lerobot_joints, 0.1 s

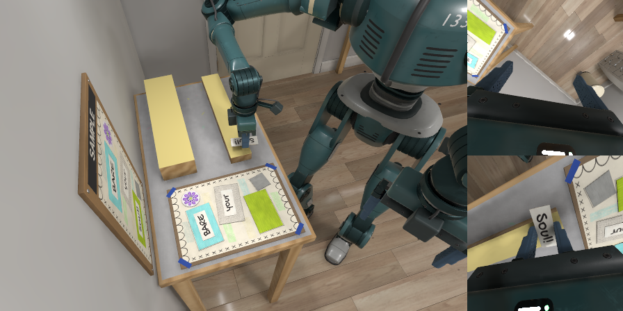R joints 39 65 -61 128 -117 87 -79, 320 -255 64, 0 1 -100, 67 74 1, 31. L joints 104 45 -94 106 -79 93 -119, 440 180 268, 0 0 -100, 0 100 0, 110. Torso joints 428. Base. Camera 752 110 728, -44 -42 -80, -67 74 -2
{"right_j1.pos": 38.7, "right_j2.pos": 65.1, "right_j3.pos": -61.0, "right_j4.pos": 128.4, "right_j5.pos": -116.9, "right_j6.pos": 87.0, "right_j7.pos": -79.1, "right_grip.pos": 28, "left_j1.pos": 104.1, "left_j2.pos": 44.6, "left_j3.pos": -94.5, "left_j4.pos": 105.8, "left_j5.pos": -78.9, "left_j6.pos": 92.5, "left_j7.pos": -118.8, "left_grip.pos": 100, "t1.pos": 428.1, "forward.pos": 0.0, "left.pos": 0.0, "turn_left.pos": 0.0}

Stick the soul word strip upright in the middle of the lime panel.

{"right_j1.pos": 41.1, "right_j2.pos": 57.2, "right_j3.pos": -59.9, "right_j4.pos": 125.4, "right_j5.pos": -117.3, "right_j6.pos": 92.9, "right_j7.pos": -64.2, "right_grip.pos": 20, "left_j1.pos": 104.0, "left_j2.pos": 44.6, "left_j3.pos": -94.5, "left_j4.pos": 105.8, "left_j5.pos": -78.9, "left_j6.pos": 92.5, "left_j7.pos": -118.9, "left_grip.pos": 100, "t1.pos": 428.1, "forward.pos": -0.2, "left.pos": 0.0, "turn_left.pos": 0.0}
